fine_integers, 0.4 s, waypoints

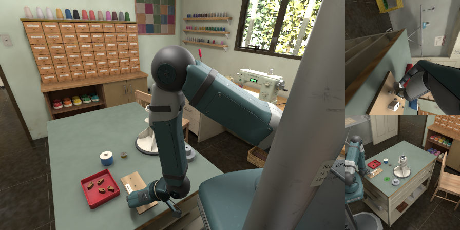R 288 378 27, 63 14 -77, -19 98 3, 2, tips 15 35 125, 16 60 125, 7 44 72. Base. Camera -176 328 635, 87 -16 -46, -17 -99 2
28784,37756,2651,-2140,24385,1224,213,1492,3469,12453,1557,5991,12526,659,4373,7189,0,0,0

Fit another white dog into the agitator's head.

28969,37855,2603,339,26823,484,0,1493,3746,12391,1547,5803,12470,658,4373,7094,1,0,2
